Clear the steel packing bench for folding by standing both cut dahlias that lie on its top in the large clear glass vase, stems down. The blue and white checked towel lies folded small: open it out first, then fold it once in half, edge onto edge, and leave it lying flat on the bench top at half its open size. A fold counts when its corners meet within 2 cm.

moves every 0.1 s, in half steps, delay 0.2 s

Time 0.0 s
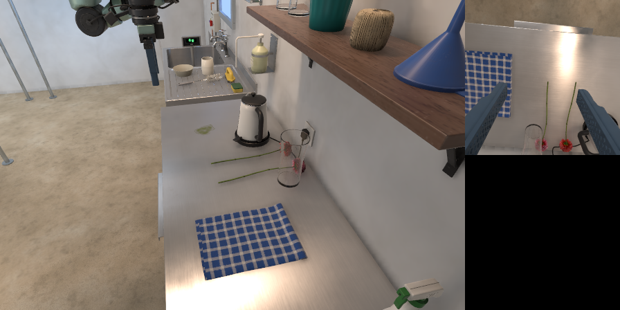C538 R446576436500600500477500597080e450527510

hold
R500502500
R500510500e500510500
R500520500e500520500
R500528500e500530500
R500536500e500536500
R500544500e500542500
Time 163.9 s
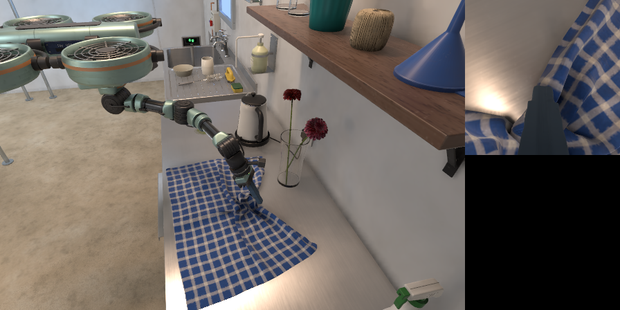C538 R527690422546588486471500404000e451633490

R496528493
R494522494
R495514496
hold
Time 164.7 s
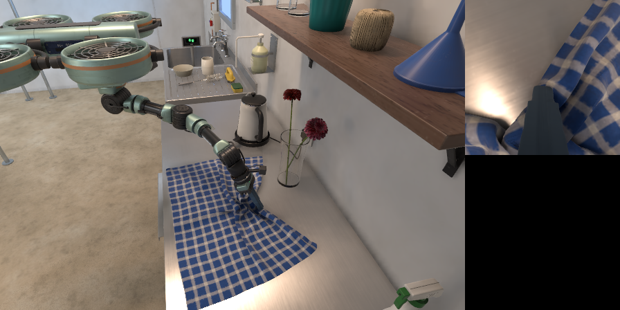C538 R528696421546588488474500403000e450636487

R540504498496514484500
R547504498494516481500
R550504499491516475500
R552504498489516472500
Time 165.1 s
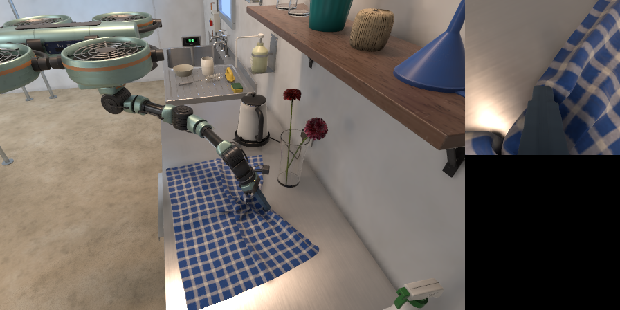C538 R535696420554582480465500406000e450638488

R551504496486518471500
R547504498485516469500
R543504499483516470500
R537504497485514474500
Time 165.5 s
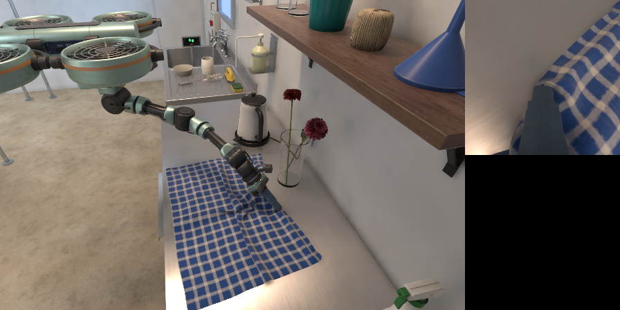C538 R546696420566567466454500411000e451642493

R531500501488510479500
R511480503493506488500
R496458509498502497500
R478448515505500509500
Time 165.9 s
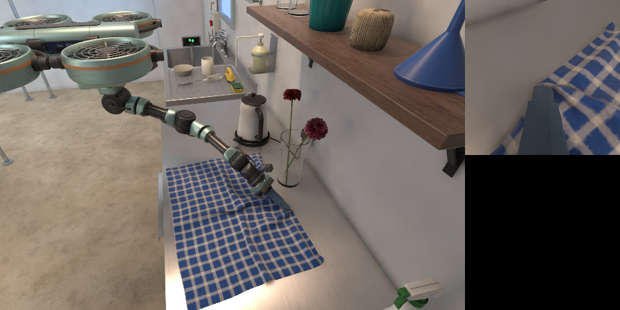C538 R553695420573551454446500416000e450647496

R465456523513500518500
R457464529516500523500
R453474531516500528500
R452476530519500529500
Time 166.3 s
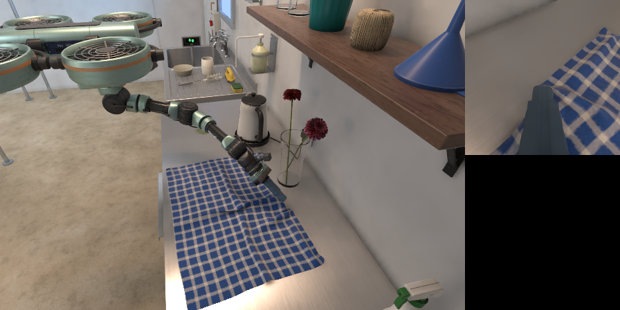C538 R547685423568559457446500416000e452642505

R451476528519500529500
R458478527515500526500
R466482522512500521500
R481490511
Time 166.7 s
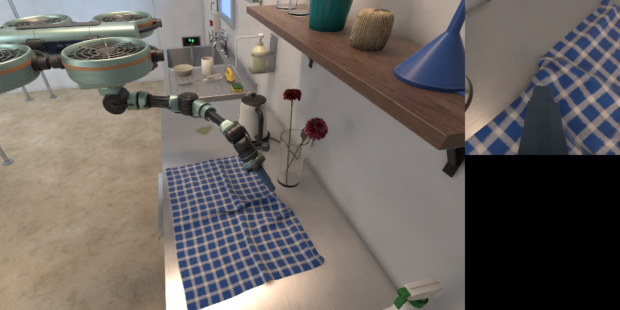C538 R537680430554577466446500416000e454633509

R494498501502500503500
hold
hold
R506504519502492503500
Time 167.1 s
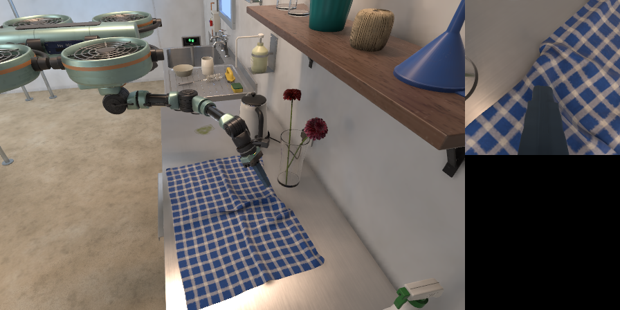C538 R534678432549582469446500416000e454629509

R513510539505480509500
R518516552506474510500
R518518556506472510500
R519526561503474510500
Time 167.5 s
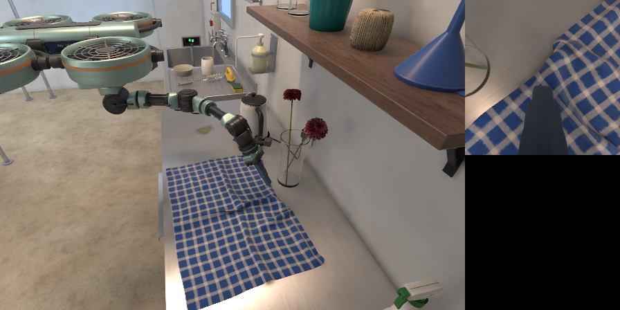C538 R535679438548584475455500411000e454629509

R518536559502480508500
R513544548503488505500
R509546532
R499540514
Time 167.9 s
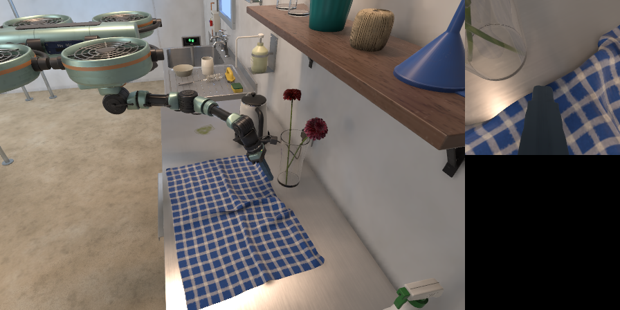C538 R539686450545588486471500404000e454630509

R489528501
R481518495
R475510493
R474506494
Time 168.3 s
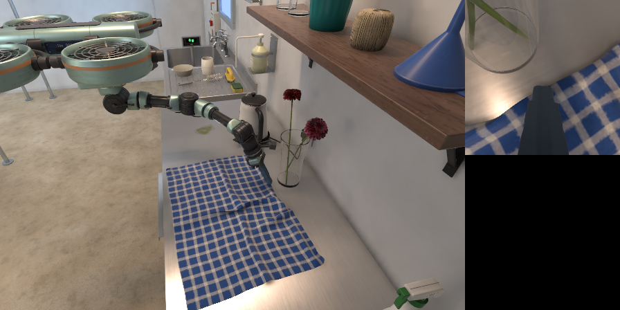C538 R538694453545588487471500404000e453634511

R474508494
R475508496
R476504495
R485482497
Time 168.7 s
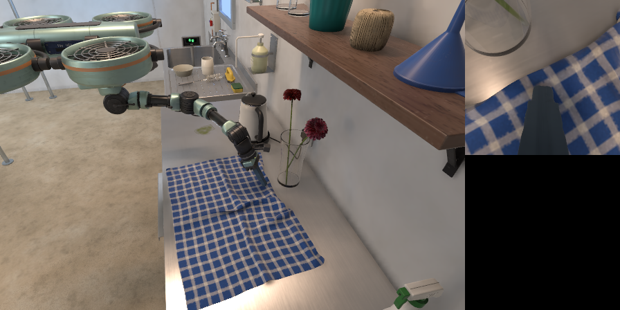C538 R533696452545588487471500404000e453635515

R493458500
R496446500
R496452500
R498470501
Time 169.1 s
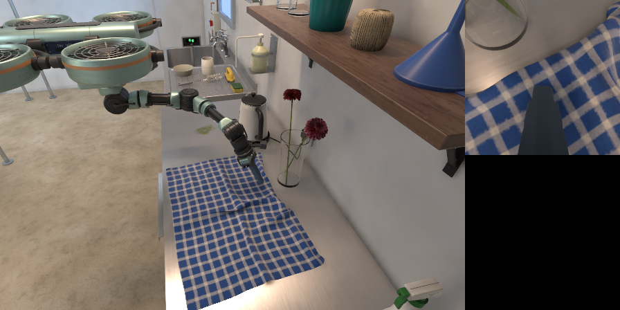C538 R530690451545588487471500404000e453632518

hold
hold
hold
R491494473499504498511
R483486443498510497527
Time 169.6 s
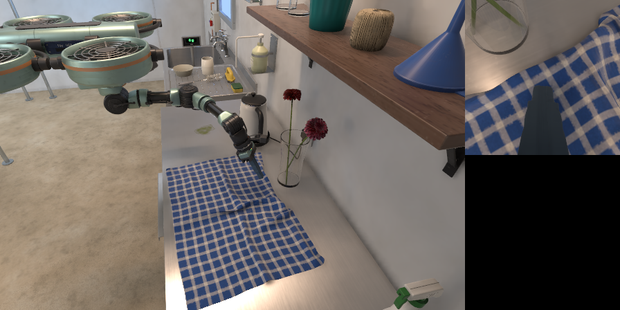C538 R529685451545588487471500404000e453629518

R477480419499516494500
R472480407498518492524
R472486403496520493500
R474492402497520495514
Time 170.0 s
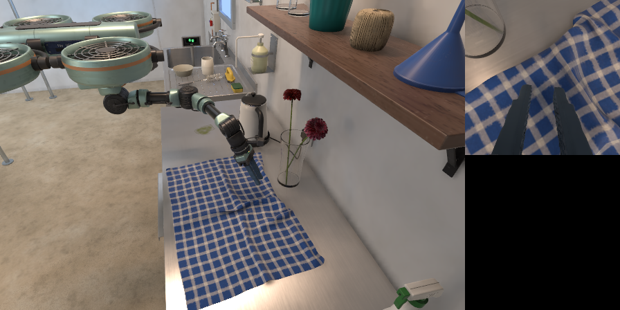C538 R526682441546587483465500406027e454628513

R477500403497520495500
R481506403497520495512
R483512406497520495500
R484516408497520495511
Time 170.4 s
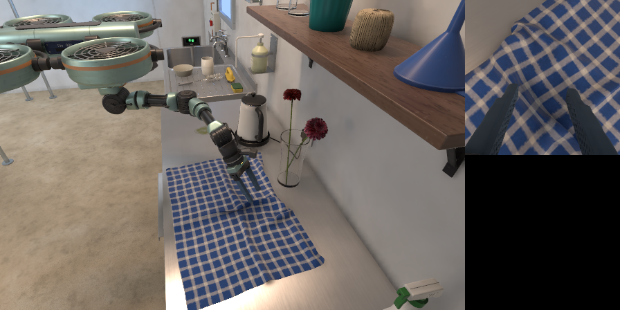C538 R521680419547584474451500413054e453628501

R487520408495518496500
R487522413495518496503
R489534437498514497500
R495540466
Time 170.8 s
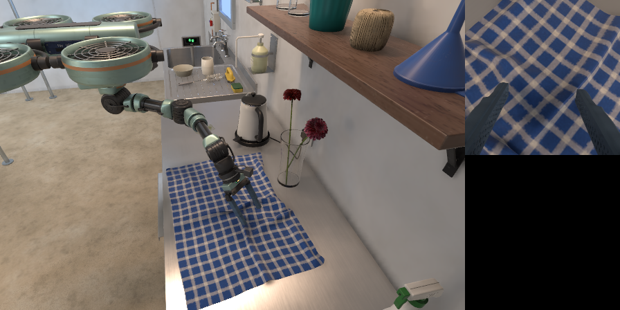C538 R517683398545582465439500421077e450631485

R499528487499502498500
hold
hold
hold
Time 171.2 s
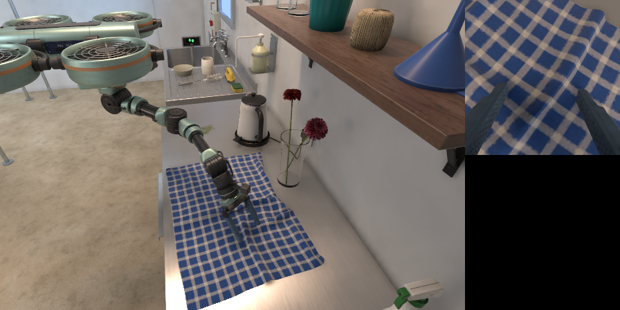C538 R516691389544581462434500425080e446635476

R501516502500500500482
R500530500
R500532500
R500524500
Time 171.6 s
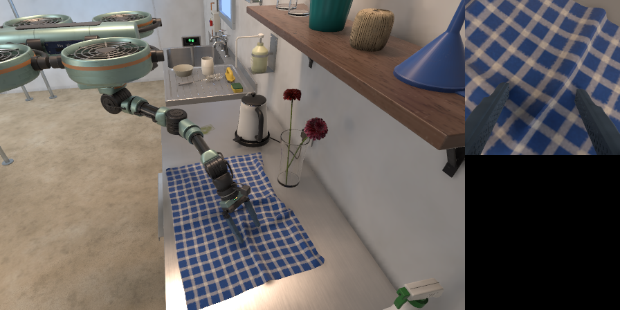C538 R516693389544581461434500425069e446635477

R500514500
R498506501
hold
hold
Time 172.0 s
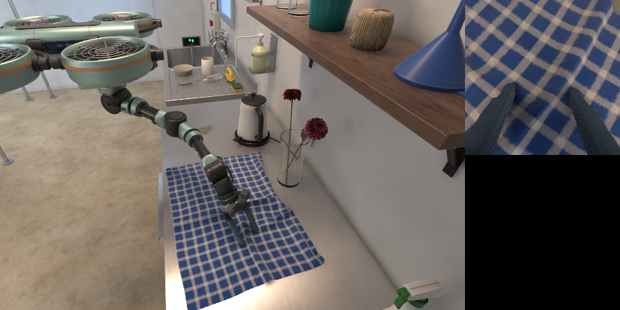C538 R516696389544581461434500425062e445638476

R502506492499500498505
R506506483494500494509
R509506476492500491500
R513506474491500489505
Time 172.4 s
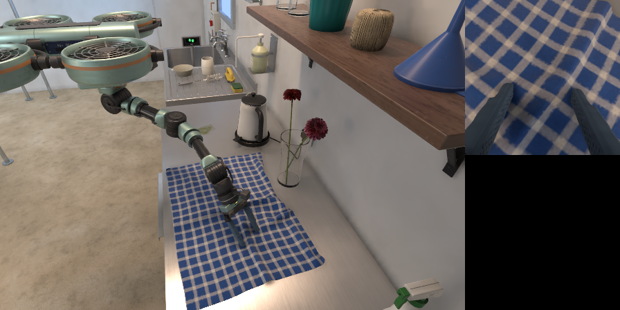C538 R516696388546579460434500425070e445638476

R512506472488500486500
R511506471487500485504
R511506475488500486500
R507500480490500490500
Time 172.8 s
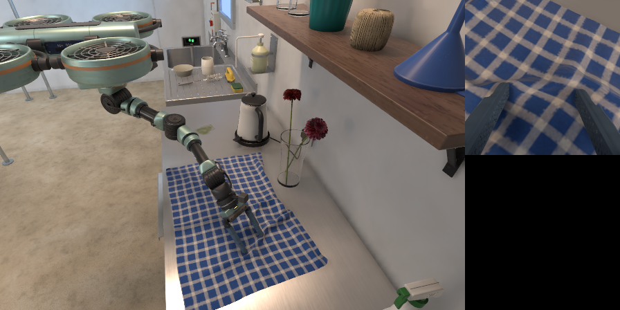C538 R519696382553571453434500425079e444640474

R501478490494500494500
R495450503499500498494
R490432527507502505496
R485438550514506513493
